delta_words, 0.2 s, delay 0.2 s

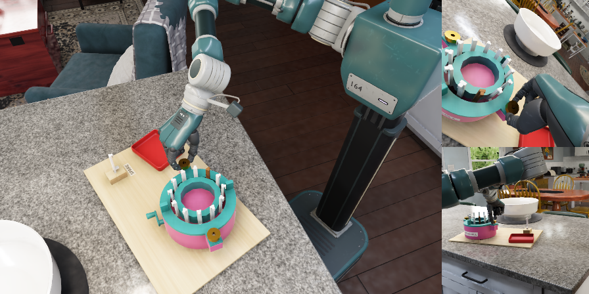R -93 614 494, 1 100 -4, -74 -2 -67, 10, tips 16 29 124, 15 65 125, 7 43 66, -9 40 58, -21 40 53. Base. Camera 721, 0 75 66, 100 1 0

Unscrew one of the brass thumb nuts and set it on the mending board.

R left 1 up 1 near 1 tipnear 1 ccw 24 tipleft 1 close 10t499510498i502487497m500501497r499501499l500501499 B500500500
